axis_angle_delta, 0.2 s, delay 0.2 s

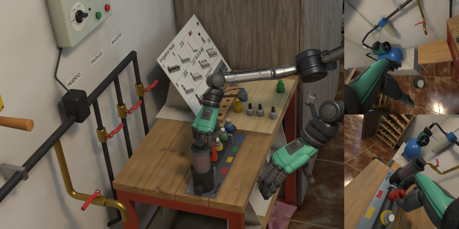R 606 -170 854, 2 0 -100, 43 91 1, 21, tips 15 30 124, 24 67 125, 6 65 125, -10 40 64, -21 40 58. L 428 305 1075, -1 0 -100, -99 -17 0, 96, tips 15 12 123, 21 -106 124, 4 -106 125, -13 -107 122, -28 -104 102. Base. Camera 594 1346 1970, 7 -84 -54, -99 -1 -11

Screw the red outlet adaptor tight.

right position: -0.1 0.1 0.0; rotation: 0.03 0.00 -1.00 40.1; gripper: 0.6; thumb: 0.4 2.7 -1.1; index: -0.3 -1.6 -0.5; middle: 0.0 -1.4 -0.5; ring: 0.0 0.0 -0.5; little: 0.0 0.0 -0.3
left position: 0.0 0.0 0.0; rotation: 0.78 -0.61 0.14 0.1
base: 0.0 0.0 0.0
